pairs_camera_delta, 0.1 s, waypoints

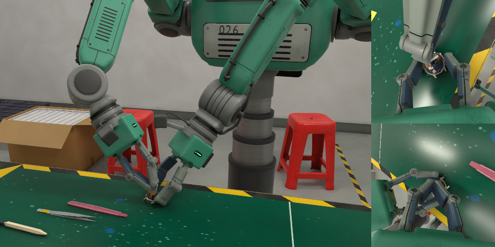R -66 113 630, 55 84 4, -82 52 23, 0. L -55 134 649, -59 81 0, -39 -29 87, 41. Camera 347, 0 -95 -31

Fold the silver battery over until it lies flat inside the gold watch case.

R: position x=+8 y=+9 z=+10 rotation rx=-3.2 ry=-13.1 rz=-3.0 | L: position x=+0 y=+2 z=+0 rotation rx=-0.3 ry=+0.3 rz=+0.0 grip=-5
